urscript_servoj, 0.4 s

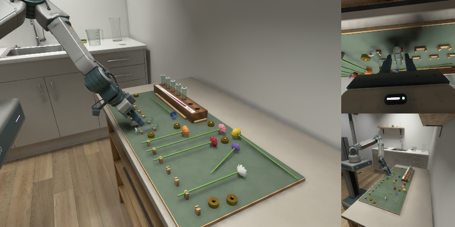R joints -58 63 -51 124 -41 -39 -103, 573 116 856, 57 6 -82, -12 99 0, 36. Torso joints 587. Base. Camera 440 -679 1273, 28 85 -44, 95 -33 -2
servoj([-1.0061, 1.1014, -0.8902, 2.1638, -0.7230, -0.6729, -1.7955])
rq_move(173)
set_torso([0.587])
set_base([0.000, 0.000, 0.0000])

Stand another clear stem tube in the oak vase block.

servoj([-1.0037, 1.1055, -0.8884, 2.1598, -0.7207, -0.6737, -1.7955])
rq_move(224)
set_base([0.000, 0.000, 0.0001])
